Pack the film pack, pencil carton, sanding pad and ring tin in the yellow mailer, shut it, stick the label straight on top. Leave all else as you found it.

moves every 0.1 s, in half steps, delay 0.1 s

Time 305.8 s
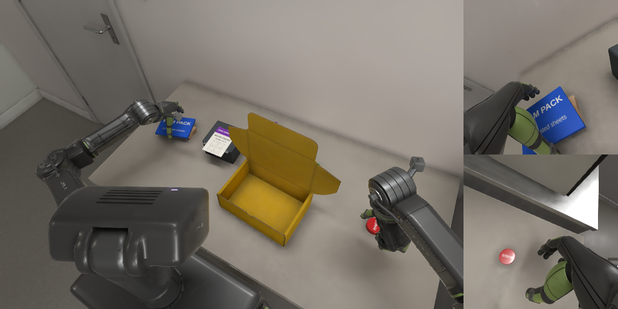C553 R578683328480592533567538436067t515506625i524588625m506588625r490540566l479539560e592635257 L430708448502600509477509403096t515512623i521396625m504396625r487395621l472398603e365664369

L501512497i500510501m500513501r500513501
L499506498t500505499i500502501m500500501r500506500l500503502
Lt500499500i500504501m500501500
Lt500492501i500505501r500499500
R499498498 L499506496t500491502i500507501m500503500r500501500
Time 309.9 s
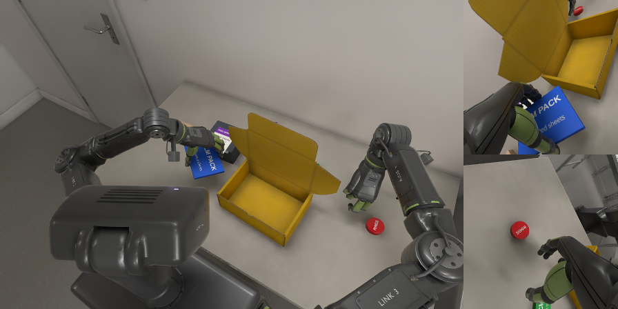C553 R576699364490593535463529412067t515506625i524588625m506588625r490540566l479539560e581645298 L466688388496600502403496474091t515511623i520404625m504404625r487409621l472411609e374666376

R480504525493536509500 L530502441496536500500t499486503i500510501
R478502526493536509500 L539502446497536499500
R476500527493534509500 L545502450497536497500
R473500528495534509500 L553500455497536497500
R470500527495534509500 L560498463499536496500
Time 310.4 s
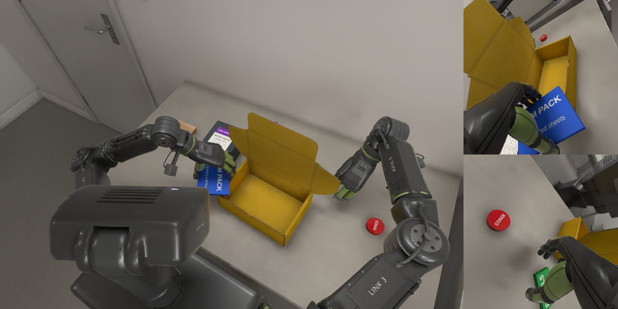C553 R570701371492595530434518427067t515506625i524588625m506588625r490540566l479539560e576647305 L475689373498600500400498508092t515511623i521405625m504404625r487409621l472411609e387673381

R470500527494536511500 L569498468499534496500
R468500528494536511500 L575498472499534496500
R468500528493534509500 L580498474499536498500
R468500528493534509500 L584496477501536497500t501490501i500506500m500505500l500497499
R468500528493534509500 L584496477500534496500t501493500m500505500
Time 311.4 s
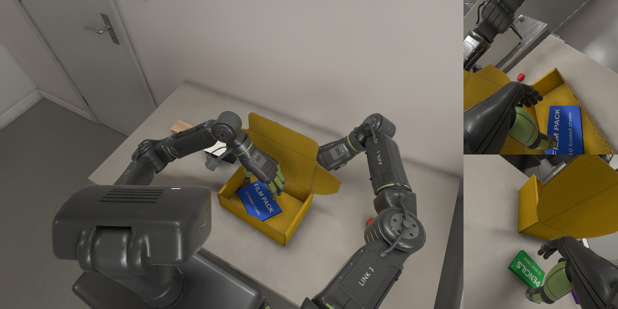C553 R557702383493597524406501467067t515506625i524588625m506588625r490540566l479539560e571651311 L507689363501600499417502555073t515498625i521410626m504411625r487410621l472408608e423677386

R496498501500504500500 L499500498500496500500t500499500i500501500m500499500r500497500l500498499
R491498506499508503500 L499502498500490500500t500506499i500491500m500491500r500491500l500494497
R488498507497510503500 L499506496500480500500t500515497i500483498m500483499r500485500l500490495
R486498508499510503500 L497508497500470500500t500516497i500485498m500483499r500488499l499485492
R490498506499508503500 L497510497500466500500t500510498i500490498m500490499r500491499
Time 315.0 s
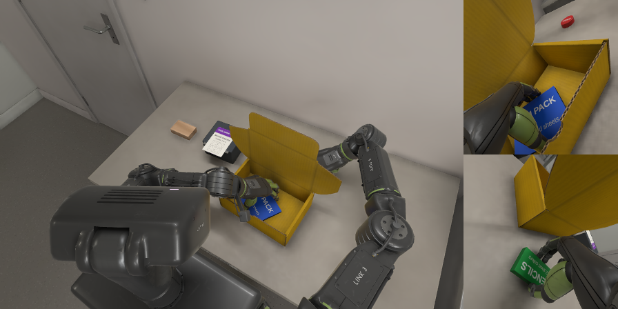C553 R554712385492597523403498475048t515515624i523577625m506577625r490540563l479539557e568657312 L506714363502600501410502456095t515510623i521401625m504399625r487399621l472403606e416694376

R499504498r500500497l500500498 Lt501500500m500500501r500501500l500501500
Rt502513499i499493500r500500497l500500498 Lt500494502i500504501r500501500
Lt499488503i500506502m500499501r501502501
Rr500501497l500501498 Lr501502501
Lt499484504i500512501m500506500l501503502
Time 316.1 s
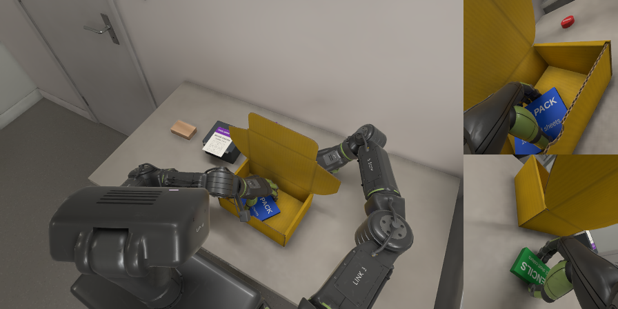C553 R554712385492597523403498475047t515514624i523577625m506576625r490542556l478542551e568657312 L506714362501600501410502456093t515511623i521404625m504402625r488402621l473408608e416693376

R499502498
R499498498 L499502498
R501490497 L499498498500496500500
R499480498 L501492497500492500500
R499464498 L507488495500484500500
R499452496 L510486492501476497500
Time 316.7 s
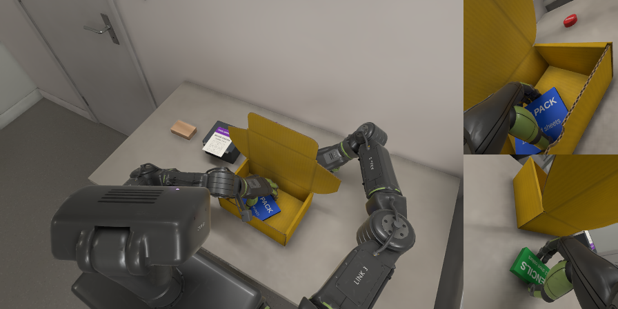C553 R554709386492597523403498475047t516514624i523577626m506576625r490542556l478542551e569655312 L507713362501600501413501451092t514510624i521403625m504402625r488401621l473408608e419694376

R499456496 L512488491501468497500
R499468496502498499500 L513492490500464500500
R507478495500492496500 L516500491500464500500
R517486493501486491500 L514504492500466500500
R524486490501478487500 L510508492500472500500
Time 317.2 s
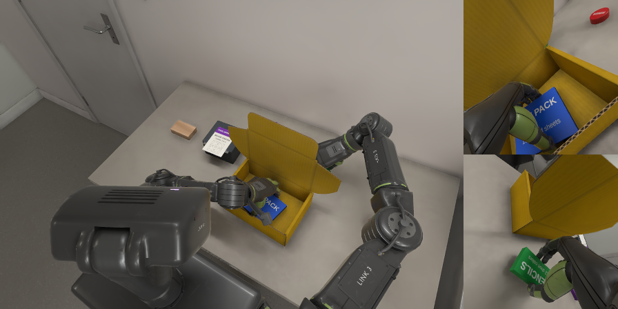C553 R556701385494597523405501469047t516514624i523577626m506576625r490542556l478542551e570650312 L511712360501600501433502426092t514510624i521403625m504402625r488401621l473408608e431698371

R532484487501470482500 L509508494500478500500t501489503i500507501m500503500e526504490
R535482486501466480500t500513498r500501500 L505508496500488500500t500496501i500502500m500501500
R535482486501466480500 L499504498t500501500i500499500m500499500r500499500l500499500
R536482483501468480500 L497502499t500502499i500497500m500497500r500496500l500497499
R536482483501468480500 Lt500504498i500496500m500495500r500494500l500495498
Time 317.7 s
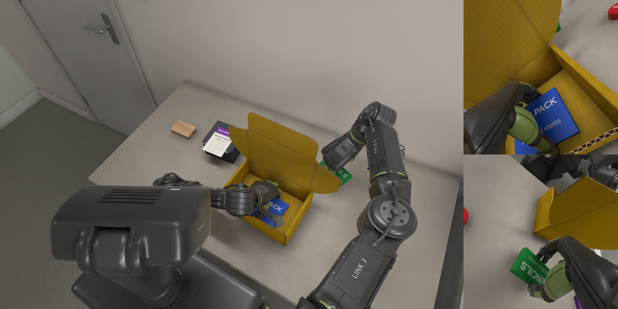C553 R566697382503597524419517443047t515514624i523577626m506576625r490543556l478542551e567644315 L512714360501600501441502419096t515513623i521401625m504401625r487400622l473407608e434699370

R536484483501468480500 L499498498t500504498i500492499m500491500r500494500l500488494
R535484486501466480500 L499492498t500501500i500494499m500491500r500495500
R535484486501466480500 L497474499t501499501l499493496
R536482483501468480500 L497454499500502500500t500497501m500500499r500499500
R536482481501468480500 L496436500500514500500m500502500
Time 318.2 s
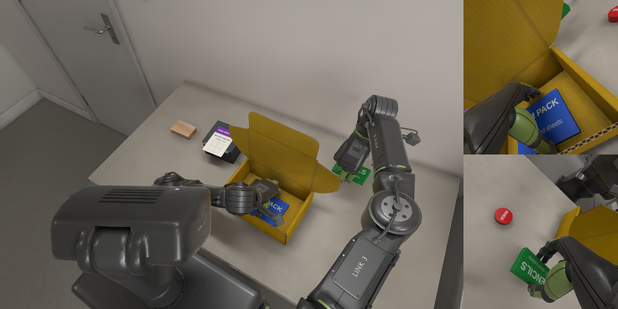C553 R577693378513595528445530422047t515514624i523577626m506576625r490543556l478542551e568639314 L512709360501600501440502420096t515514622i521393624m504391625r487393622l472396603e437697371

R533484480501466480500 L492426501501526502500l500499499e510462530
R527486481501466482500 L487424501502532499500m500501500e497446546
R524486480500466483500 L483430500502536499500e485432553
R518486475500466483500 L478440498500536500500e471434551
R513486473500466483500 L472448494498534501500e465442542
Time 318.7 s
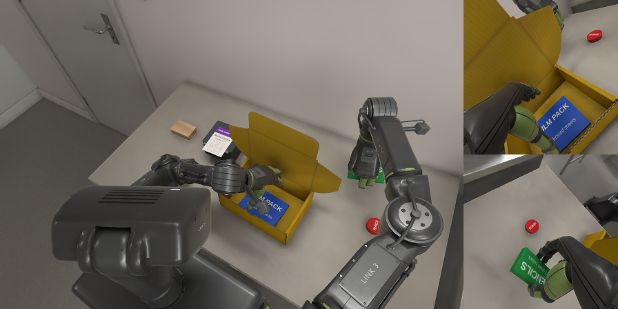C553 R585690373518592534478537410047t515514624i523577626m506576625r490543556l478542551e574635307 L509691360501600502420502440096t515513622i521393624m504393625r487393622l473398604e435683382

R508488471498466486500 L475462493500528500500e467456530
R504490473497468488500 L483474494500518500500e475470519
R501492482499480492500 L490486497500508500500
L496494500
hold
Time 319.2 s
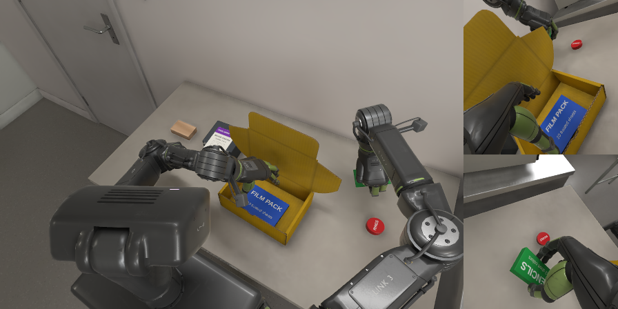C553 R587688369519591538502538407047t515514624i523577626m506576625r490543556l478542551e578632301 L505685359502600502412502453096t515513623i521393624m504393625r487393622l473398604e430676387

hold
hold
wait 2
L497500499
hold
hold
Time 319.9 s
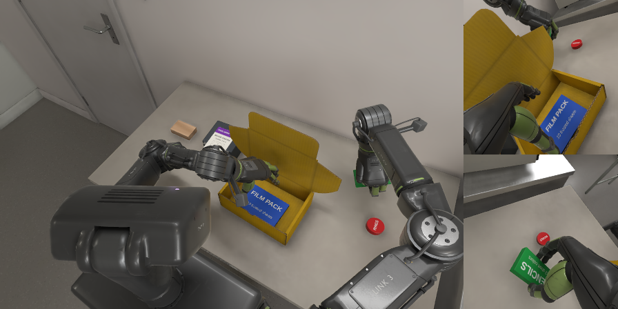C553 R587688369519591537502538407047t515514624i523577626m506576625r490543556l478542551e578632301 L505685359502600501412502453096t515513623i521393624m504393625r487393622l473398604e429676386

hold
R497496497
Lm501500500r500508501l499499499
Li501501500r500538496l501518505
Li502501500m502500500r502563471l505549497
Li502500500r503552450l507560469
Lr502524453l504538452
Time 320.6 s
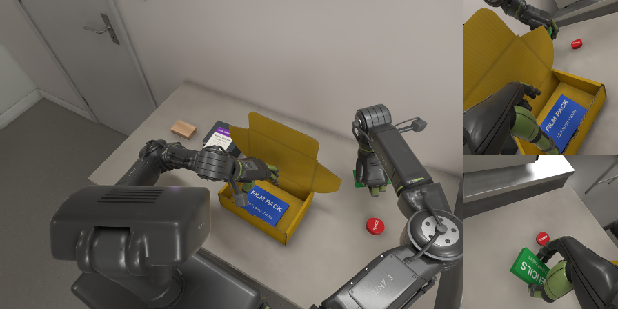C553 R586688368519591537502538407047t515514624i523577626m506576625r490543556l478542551e578632301 L505685359502600501412502453096t515513623i523395624m505393625r488449604l476437606e429676386

Ll501512464
Lr500500492l500498487
Ll501500498
Lr500500499l501500498
Lr500500499
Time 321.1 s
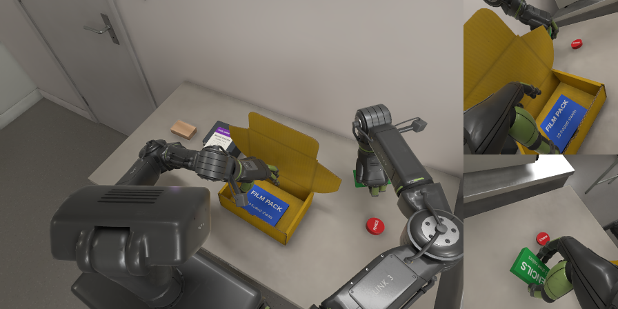C553 R586688368519591537502538407047t515514624i523577626m506576625r490543556l478542551e578632301 L505685359502600501412502453096t515512623i523394624m506393625r490460567l479462561e429676386

hold
Ll500500499
hold
Ll500499499
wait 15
R494498491499492498500 L483498511498502501500t500483502i500514501m500512500e468486511
R490496480497484497500 L464496529497504499500t500482502i500516501m500513500e431474517
R484492470496474495500e513482473 L444494548497506499500t500485501i500513500m500513500e398476513
R481490463494468496500e513470469 L430494561497510499500t500495500m500511500e379484499
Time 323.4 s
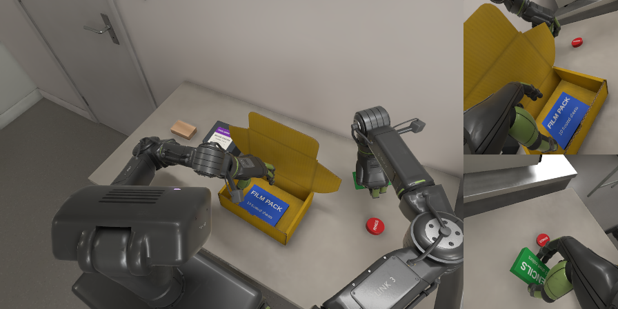C553 R585688366517591537510536407047t515514624i523577626m506576625r490543556l478542551e580631297 L500685364502600500411502455075t515497625i523409625m506405625r490460566l478461560e417672389

R479492459494466496500e514474466 L422496568497510497500t500497500i500504500m500505500e372492482
R479494459494464496500 L422496570497510497500t500498500i500501500m501500500e379498471
R481494458493464494500 L424496569497508499500t500493500i500502500m501500500r500500499l500500499
R481492458493464494500 L424496569497508499500t500501500r500499500l501500500
R481492458491464495500 L425496571497510499500t500496500i500504500m500504500r500500499l501500500
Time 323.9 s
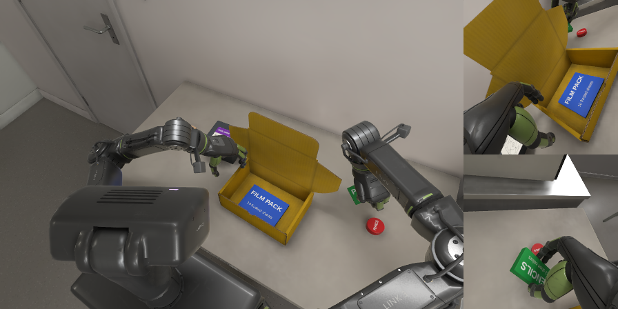C553 R580686355510592537541530414047t515514624i523577626m506576625r490543556l478542551e584626287 L480684382503600497407502462063t515490625i523413625m507411625r490460566l478461559e385668382

R481494458491466495500 L428494574497512499500t500502500i500501500m500503500r500500501
R482494460493466494500 L445494583500516500500
R482492460493464494500 L467494591501522502500
R482494460494464496500 L503496594503528503500
R480494461494464496500 L536498589506532504500
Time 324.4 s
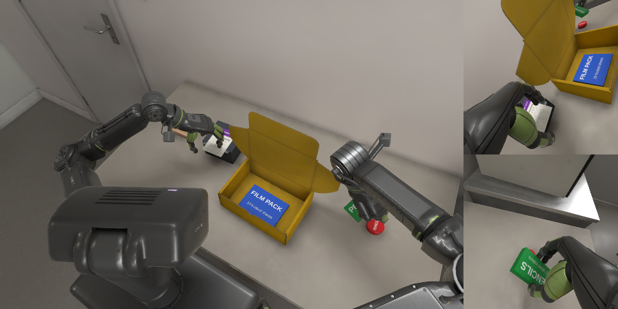C553 R574684344503594533569522431047t515514624i523577626m506576625r490543556l478542551e587624278 L466683405503600495403502477062t515492625i523415625m507414625r490460567l479461560e378665379

R472494464492464497500e501480476 L559502582507532506500
R461494466490466497500e495468487 L570508573509528505500
R447492470488466498500e492472501 L576516560512522502500
R436494474487466499500e491482514 L580526550511518500500r500500499
R424492483486466502500e480470532 L586532543513512499500
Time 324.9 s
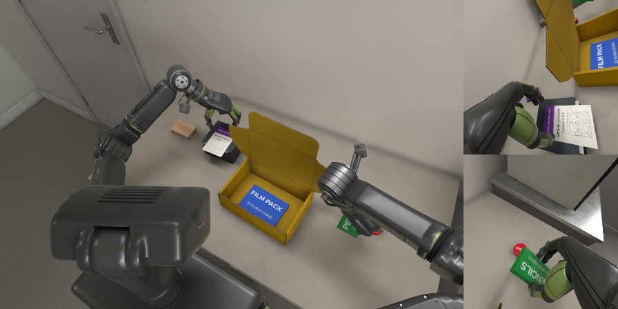C553 R564683336496597525589515456047t515514624i523577626m506576625r490543556l478542551e586618276 L483686426500600500400500502062t515492625i523415625m507414625r490460567l479461560e405667389

R416494490484468502500e470458549 L590538537513508499500
R415496502481470501500e462464567 L589538533514508497500
R415500515480470499500e455476581 L589538533514508497500
R418502531478470498500e439472589 L587538534512506497500
R419504545477472496500e422468596 L584536533512506497500
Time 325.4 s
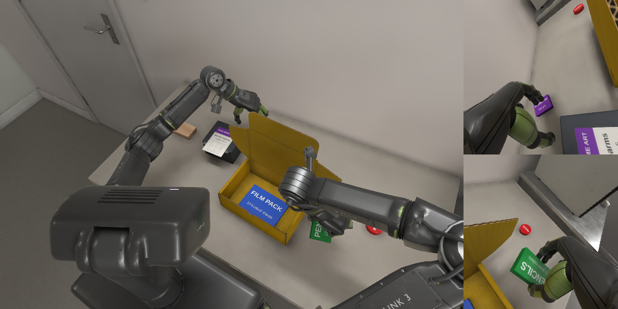C553 R541683336492599507598510482047t515514624i523577626m506576625r490543556l478542551e574609294 L506697436502600509401501511062t515492625i523415625m507414625r490460566l479461559e429666390

R423506561475474493500e415486599 L565528523510504498500
R428508572477474490500e412506598 L545518514508504499500
R429510576477476490500e411520590 L524508506
R434510572477478492500 L509498501504500499500
R452518552483484494500e441540556
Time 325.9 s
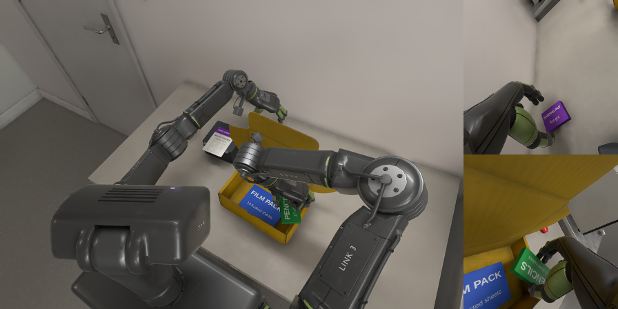C553 R522686353501598482600500505047t515514624i523577626m506576625r490543556l478542551e550610319 L519703442504599515401502515062t515492625i523415625m507414625r490460566l479461559e441663389

R474522528492490497500e474546536
R493516509e494532517
R502506499e500510504 L504496494
Re501506502
hold
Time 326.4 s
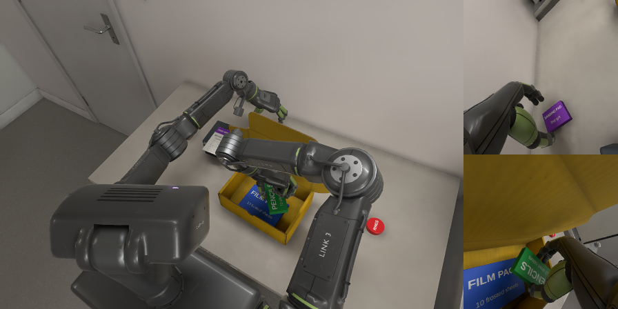C553 R517690358504597476599499511047t515514624i523577626m506576625r490543556l478542551e546617324 L519703442504599515401502514062t515492625i523415625m507414625r490460566l479461559e441664389

hold
hold
hold
R503498497
R505498496 L503494497
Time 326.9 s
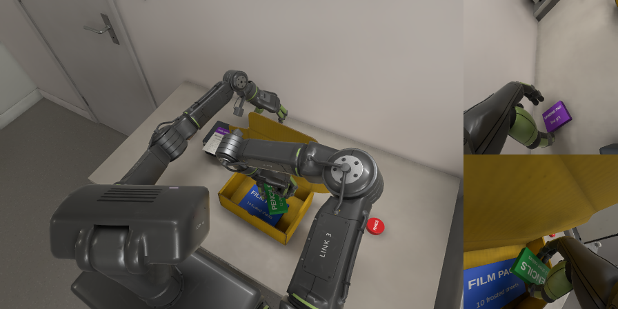C553 R517690358504597476599499511047t515514624i523577626m506576625r490543556l478542551e547617324 L519703442504599515401502514062t515492625i523415625m507414625r490460566l479461559e441664389

hold
hold
hold
R502514499 L500516496
R503534501 L501534497
